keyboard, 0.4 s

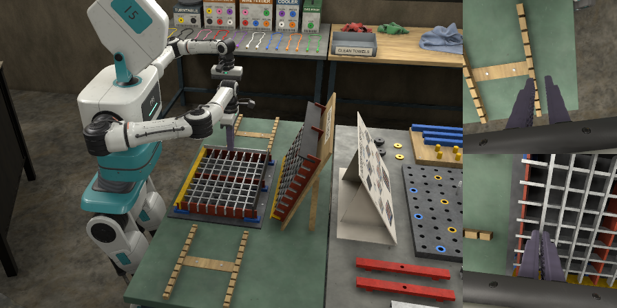R -27 986 1577, 0 100 0, -22 0 -98, 4. L -38 920 1846, 0 100 0, -98 0 21, 18. Base. Camera 1082, -1 54 84, 100 2 0

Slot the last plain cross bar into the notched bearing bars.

R> d1 f23 s1 x4
